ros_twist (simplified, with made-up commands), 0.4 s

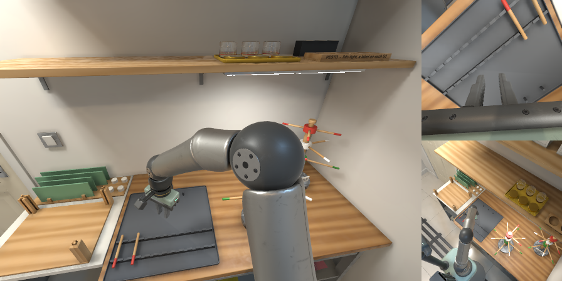R 459 248 170, 6 10 -99, 54 83 11, 23. Base. Head -9 30. Camera 22 136 724, 85 -13 -51, -15 -99 0

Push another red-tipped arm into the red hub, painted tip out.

twist: {linear: {x: -0.047, y: 0.173, z: -0.160}, angular: {x: -0.26, y: -0.11, z: 1.09}}
gripper: {position: 0.023}
cmd_vel: {linear: {x: 0.000, y: 0.000}, angular: {z: 0.000}}
head: {pan: 0.00, tilt: 0.00}
